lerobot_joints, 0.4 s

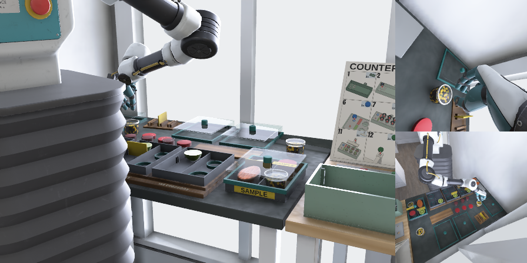R joints -25 61 103 18 -36 25, 393 -528 102, 10 -34 -94, 99 9 7, 14, tips 15 32 124, 24 61 126, 7 62 125, -10 40 66, -22 39 60. Torso joints 392. Base. Camera -847 279 439, 71 -64 -28, -67 -74 -2
{"j1.pos": -25.4, "j2.pos": 60.7, "j3.pos": 103.0, "j4.pos": 18.3, "j5.pos": -35.5, "j6.pos": 25.2, "grip.pos": 15, "thumb_x.pos": 15.1, "thumb_y.pos": 32.3, "thumb_z.pos": 123.9, "index_x.pos": 24.1, "index_y.pos": 61.3, "index_z.pos": 125.6, "middle_x.pos": 6.8, "middle_y.pos": 61.6, "middle_z.pos": 124.9, "ring_x.pos": -10.0, "ring_y.pos": 40.0, "ring_z.pos": 66.0, "little_x.pos": -21.6, "little_y.pos": 38.9, "little_z.pos": 59.8, "t1.pos": 391.5, "forward.pos": 0.0, "left.pos": 0.0, "turn_left.pos": 0.0}

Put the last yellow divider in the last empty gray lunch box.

{"j1.pos": -28.6, "j2.pos": 72.4, "j3.pos": 92.7, "j4.pos": 51.9, "j5.pos": -17.4, "j6.pos": -5.1, "grip.pos": 15, "thumb_x.pos": 15.1, "thumb_y.pos": 32.3, "thumb_z.pos": 124.0, "index_x.pos": 24.2, "index_y.pos": 61.3, "index_z.pos": 125.6, "middle_x.pos": 6.7, "middle_y.pos": 61.5, "middle_z.pos": 124.9, "ring_x.pos": -10.0, "ring_y.pos": 40.1, "ring_z.pos": 65.5, "little_x.pos": -21.0, "little_y.pos": 38.9, "little_z.pos": 59.2, "t1.pos": 391.5, "forward.pos": 0.0, "left.pos": 0.1, "turn_left.pos": 0.0}
